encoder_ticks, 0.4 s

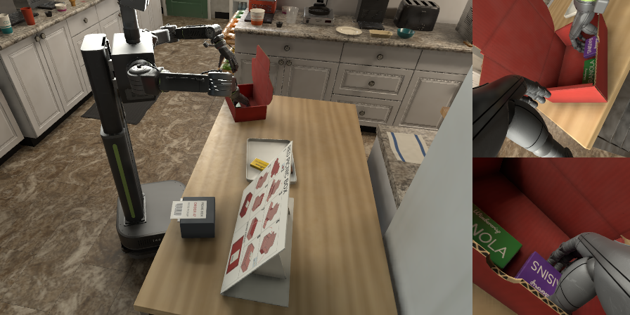R joints 94 26 -115 105 52 -64 94, 525 -52 897, -8 0 -100, 100 -1 -8, 46, tips 12 6 104, 18 64 105, 3 65 105, -10 65 102, -23 60 92. L joints 67 62 -60 111 86 -66 -5, 507 205 1021, 1 1 -100, -64 76 0, 81, tips 12 11 103, 18 -89 104, 4 -89 105, -11 -90 102, -23 -88 86. Torso joints 731. Base. Camera 134 -1424 1757, 20 75 -63, 97 -24 3
3117,2342,739,3239,2636,1314,3122,46,12,6,104,18,64,105,3,65,105,-10,65,102,-23,60,92,2811,2750,1366,3307,3023,1301,1992,81,12,11,103,18,-89,104,4,-89,105,-11,-90,102,-23,-88,86,731,0,0,2048

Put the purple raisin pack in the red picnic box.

3116,2342,738,3237,2638,1315,3119,53,12,2,105,18,69,105,3,69,105,-10,69,102,-23,65,92,2811,2750,1366,3307,3023,1301,1992,81,12,11,103,18,-89,104,4,-89,106,-10,-89,102,-24,-88,86,731,0,0,2048
